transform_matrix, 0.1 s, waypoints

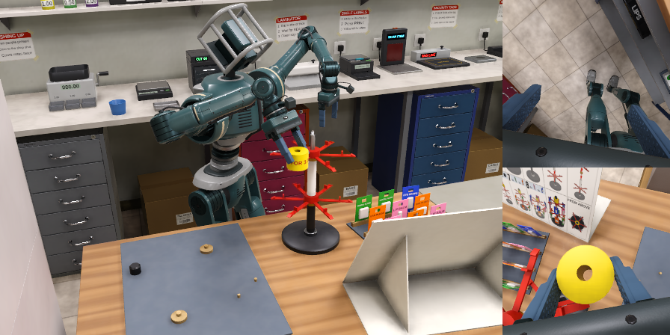R 513 -383 369, 57 -11 -81, -18 -98 1, 60. L 328 257 244, 0 0 -100, 0 -100 0, 110. Base. Camera 1074 -1482 907, -49 76 -42, 85 53 -3
right matrix: 0.801 -0.184 0.570 0.513 -0.147 -0.983 -0.112 -0.383 0.581 0.006 -0.814 0.369; gripper: 0.060
left matrix: 1.000 0.000 0.000 0.328 0.000 -1.000 0.001 0.257 0.000 -0.001 -1.000 0.244; gripper: 0.110
base: 0.000 0.000 0.000

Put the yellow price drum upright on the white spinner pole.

right matrix: 0.797 -0.207 0.567 0.509 -0.167 -0.978 -0.122 -0.357 0.580 0.002 -0.814 0.388; gripper: 0.057
left matrix: 1.000 0.000 0.000 0.328 0.000 -1.000 0.000 0.257 0.000 0.000 -1.000 0.244
